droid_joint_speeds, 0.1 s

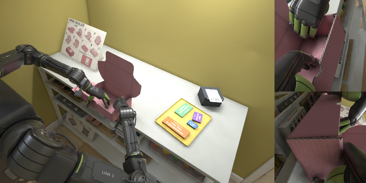R joints 32 44 -48 109 51 -39 -51, 513 -116 847, 68 2 -73, 7 99 9, 6, tips 15 36 124, 21 56 124, 5 57 123, -13 59 121, -27 61 109. L joints 76 34 -96 109 56 -53 38, 434 24 842, -7 5 -100, -68 73 8, 96, tips 15 12 123, 21 -104 125, 4 -105 125, -13 -107 122, -28 -103 103. Torso joints 409. Base. Camera 6 -512 1565, 63 40 -67, 58 -81 7

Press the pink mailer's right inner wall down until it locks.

[-0.08, 0.00, 0.03, 0.05, -0.21, 0.03, 0.05, 1.00, 0.000, 0.000, 0.000, 0.000, 0.000, 0.000, 0.000, 0.000, 0.000, 0.000, 0.000, 0.000, 0.000, 0.000, 0.000, 0.00, 0.00, 0.00, 0.00, 0.00, 0.00, 0.00, 0.00, 0.000, 0.000, 0.000, 0.000, 0.000, 0.000, 0.001, -0.011, 0.000, 0.000, 0.000, 0.000, 0.000, 0.000, 0.000, 0.000, 0.000, 0.000, 0.00]
